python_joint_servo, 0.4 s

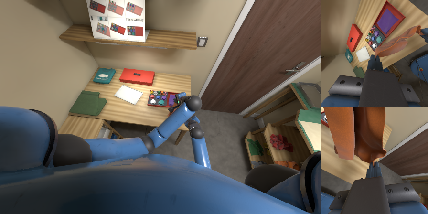R joints -10 -20 113 -6 -39 -35, 487 -159 187, 81 8 -59, 46 -70 54, 2. L joints -47 20 105 -41 -108 -33, 507 -37 344, 56 31 -77, -67 -37 -64, 2. Torso joints 827. Base. Camera 97 9 936, 50 7 -86, 14 -99 0
right.servo_j([-0.173, -0.347, 1.975, -0.100, -0.688, -0.612])
right.gripper.move(0.002)
left.servo_j([-0.817, 0.353, 1.828, -0.715, -1.889, -0.583])
left.gripper.move(0.002)
torso.move(0.827)
base.move(0.000, 0.000, 0.000)

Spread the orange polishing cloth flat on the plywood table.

right.servo_j([-0.035, -0.365, 2.078, 0.149, -0.865, -1.086])
right.gripper.move(0.000)
left.servo_j([-0.810, 0.250, 1.965, -0.636, -1.860, -0.695])
left.gripper.move(0.000)
